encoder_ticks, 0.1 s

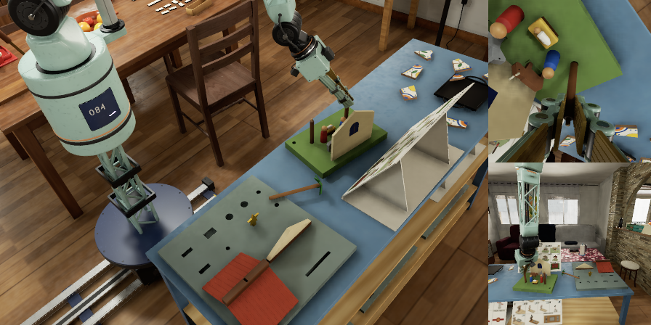R joints -45 59 109 11 -23 -5, 701 623 134, 46 34 -82, -61 80 -1, 12. Torso joints 355. Camera 1349 -369 1064, -55 43 -72, 70 71 -11
1542,2717,3286,2178,1789,1992,12,355

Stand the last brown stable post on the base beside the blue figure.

1542,2722,3284,2177,1787,1993,0,355
